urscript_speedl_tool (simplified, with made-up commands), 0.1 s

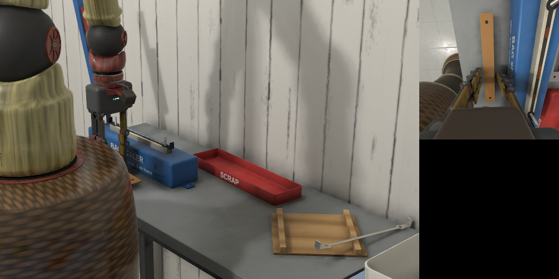R -215 539 1403, 0 100 0, 76 0 65, 41. Camera 576, 0 33 94, 100 0 0

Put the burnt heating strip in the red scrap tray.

speedl(in_tool([0.002, -0.002, -0.107, 0.00, 0.00, 0.63]), a=5)
rq_move(177)
